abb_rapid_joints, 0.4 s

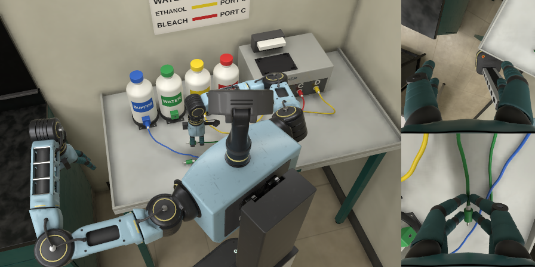R joints 63 41 -81 111 68 -88 -76, 411 -120 60, 1 1 -100, -82 58 0, 1, tips 19 -8 132, 19 9 132, -19 13 131, -19 -13 131. L joints 101 77 -77 108 -80 112 -57, 409 367 316, 0 0 -100, 0 -100 0, 112, tips 19 66 131, 19 -66 131, -19 -66 131, -19 66 131. Torso joints 769. Base. Camera -352 414 1325, 49 -36 -79, -62 -78 -4
T_ROB_R: MoveAbsJ [63.0,41.4,-81.2,111.4,67.6,-88.0,-76.1], vmax, fine, tool0;
T_ROB_R: g_MoveTo 0.8;
T_ROB_R: Set_thumb [18.7,-8.1,132.3];
T_ROB_R: Set_index [18.6,8.9,131.9];
T_ROB_R: Set_middle [-18.6,13.4,130.8];
T_ROB_R: Set_ring [-18.6,-13.1,130.7];
T_ROB_L: MoveAbsJ [100.8,76.8,-76.7,107.9,-79.8,111.8,-56.7], vmax, fine, tool0;
T_ROB_L: g_MoveTo 111.7;
T_ROB_L: Set_thumb [18.6,66.1,131.0];
T_ROB_L: Set_index [18.6,-66.1,131.0];
T_ROB_L: Set_middle [-18.6,-66.1,131.0];
T_ROB_L: Set_ring [-18.6,66.1,131.0];
Set_torso [768.8];
Set_base [0.0,0.0,0.0];

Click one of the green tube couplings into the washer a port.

T_ROB_R: MoveAbsJ [64.5,65.0,-73.9,125.8,76.5,-89.5,-60.0], vmax, fine, tool0;
T_ROB_R: g_MoveTo 0.0;
T_ROB_R: Set_thumb [18.7,26.6,106.9];
T_ROB_R: Set_index [18.6,-36.7,90.8];
T_ROB_R: Set_middle [-18.6,-30.9,95.1];
T_ROB_R: Set_ring [-18.6,31.0,95.0];
T_ROB_L: MoveAbsJ [100.7,76.8,-76.8,108.0,-79.9,111.7,-56.6], vmax, fine, tool0;
Set_base [0.2,0.0,0.0];
